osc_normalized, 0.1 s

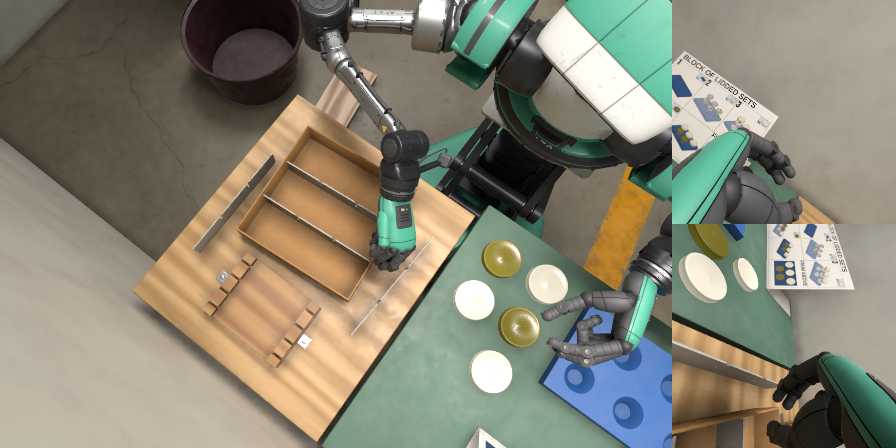R 512 -134 121, 47 -18 -87, 53 84 11, 19, tips 15 30 125, 23 64 125, 7 64 125, -10 40 66, -21 39 59. L 496 134 332, 63 -69 -36, -75 -66 -5, 21, tips 15 -28 125, 23 -64 126, 6 -65 125, -10 -40 66, -22 -39 60. Base. Camera 678 -101 990, -18 -15 -97, -60 80 -1

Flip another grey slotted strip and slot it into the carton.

[-0.012, 0.065, -0.004, -0.026, -0.019, 0.105, 0.61, 0.000, 0.000, 0.000, 0.000, 0.000, 0.000, 0.000, 0.000, 0.000, 0.000, 0.000, 0.000, 0.000, 0.000, 0.000, 0.000, 0.000, 0.000, 0.000, 0.000, 0.000, 0.56, 0.000, 0.000, 0.000, 0.000, 0.000, 0.000, 0.000, 0.000, 0.000, 0.000, 0.000, 0.000, 0.000, 0.000, 0.000, 0.000, 0.000, 0.000]
